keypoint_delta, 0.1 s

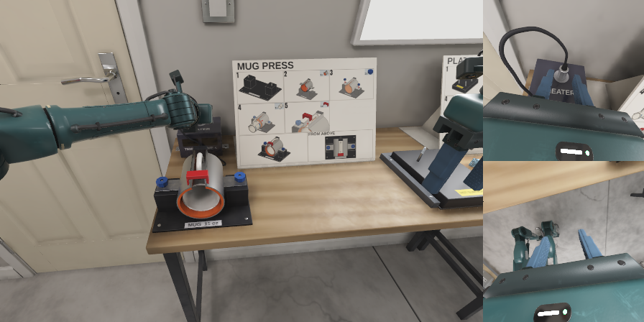R 302 212 242, 0 100 0, 100 0 10, 56. L -130 284 613, -1 46 89, 100 -1 1, 36. Base. Head -5 36. Camera 409, 0 59 81, 100 0 0

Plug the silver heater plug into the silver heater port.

R500501500 L501472468500500500500500500
